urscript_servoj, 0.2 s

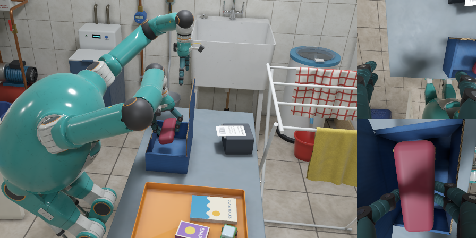R joints 145 50 -80 115 104 -88 -84, 432 -8 121, 21 0 -98, -98 1 -21, 48, tips 0 -32 145, 12 33 146, -12 33 146. L joints 148 84 -78 101 -60 111 -35, 457 257 235, 0 0 -100, 0 -100 0, 126, tips 0 75 145, 12 -74 147, -12 -74 147. Torso joints 304. Base. Camera 597 -1229 902, -9 85 -51, 99 11 2
servoj([2.5269, 0.8781, -1.4044, 2.0024, 1.8168, -1.5300, -1.4661]) # right
rq_move(157) # right
set_thumb([0.000, -0.032, 0.145]) # right
set_index([0.012, 0.033, 0.146]) # right
set_middle([-0.012, 0.033, 0.146]) # right
servoj([2.5774, 1.4695, -1.3677, 1.7681, -1.0558, 1.9321, -0.6154]) # left
rq_move(0) # left
set_thumb([0.000, 0.075, 0.145]) # left
set_index([0.012, -0.074, 0.147]) # left
set_middle([-0.012, -0.074, 0.147]) # left
set_torso([0.304])
set_base([0.000, 0.000, 0.0000])

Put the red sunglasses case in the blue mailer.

servoj([2.4753, 0.8722, -1.4292, 2.0136, 1.7554, -1.4986, -1.4630]) # right
rq_move(188) # right
set_thumb([0.000, 0.002, 0.132]) # right
set_index([0.012, 0.004, 0.137]) # right
set_middle([-0.012, 0.004, 0.137]) # right
